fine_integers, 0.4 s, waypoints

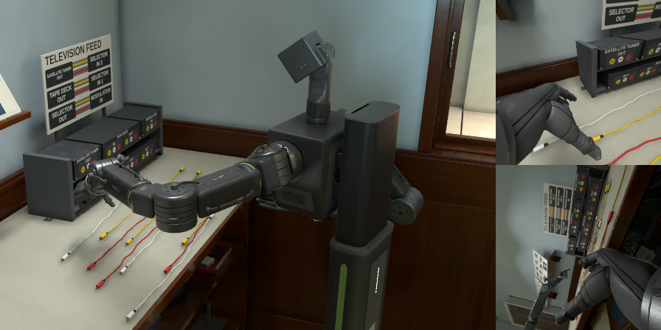R 244 -115 63, 2 86 50, 98 8 -18, 81, tips 13 -11 103, 18 89 104, 4 90 105, -10 90 102, -23 87 86. L 539 363 129, 14 -53 -84, -96 -27 0, 60, tips 13 10 103, 13 -89 104, 5 -36 62, -8 -34 55, -18 -33 50. Base. Camera -706 1554 892, 50 -79 -36, -84 -54 3
24416,-11504,6334,-8811,-6991,-12477,8060,1265,-1051,10322,1770,8909,10423,389,9003,10539,-1048,9024,10209,-2339,8701,8624,53859,36329,12889,21638,-16425,6424,6033,1275,1039,10329,1304,-8867,10398,535,-3642,6230,-838,-3380,5540,-1792,-3302,5022,0,0,0

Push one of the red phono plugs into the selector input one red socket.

24418,-11495,6332,-8809,-6977,-12473,8060,1252,-1034,10329,1776,8898,10428,330,8961,10529,-1056,8989,10218,-2366,8840,8591,53895,36377,6682,21761,-16392,6436,2810,1278,-299,9767,1306,-6935,9190,540,-3625,6282,-836,-3360,5506,-1723,-3305,5044,7,-2,-2
